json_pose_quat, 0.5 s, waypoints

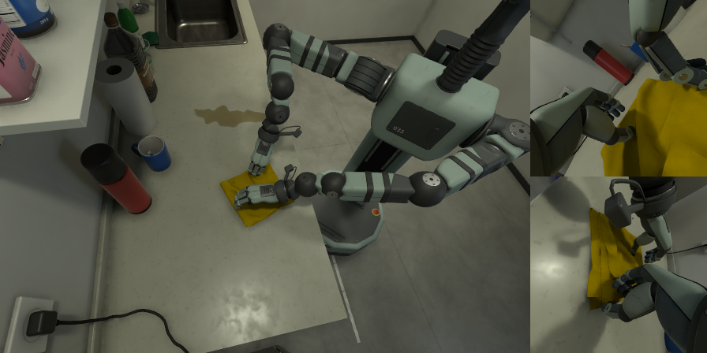R 425 -358 18, -5 -19 -98, 96 28 -10, 30, tips 13 18 104, 18 61 105, 3 61 105, -11 61 102. L 560 -323 24, 34 -38 -86, -56 65 -51, 29, tips 13 -19 104, 17 -61 106, 3 -61 105, -11 -61 102. Camera 822 -136 755, -44 -22 -87, -55 83 7
{"right": {"position": [0.425, -0.358, 0.018], "rotation": [0.040, 0.595, 0.798, -0.092], "gripper": 0.030, "thumb": [0.013, 0.018, 0.104], "index": [0.018, 0.061, 0.105], "middle": [0.003, 0.061, 0.105], "ring": [-0.011, 0.061, 0.102]}, "left": {"position": [0.560, -0.323, 0.024], "rotation": [0.094, -0.337, 0.904, -0.245], "gripper": 0.029, "thumb": [0.013, -0.019, 0.104], "index": [0.017, -0.061, 0.106], "middle": [0.003, -0.061, 0.105], "ring": [-0.011, -0.061, 0.102]}}

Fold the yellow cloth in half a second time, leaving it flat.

{"right": {"position": [0.418, -0.360, 0.015], "rotation": [0.039, 0.595, 0.798, -0.093], "middle": [0.003, 0.060, 0.105]}, "left": {"position": [0.560, -0.323, 0.022], "rotation": [0.094, -0.337, 0.904, -0.244], "gripper": 0.034, "thumb": [0.013, -0.014, 0.105]}}
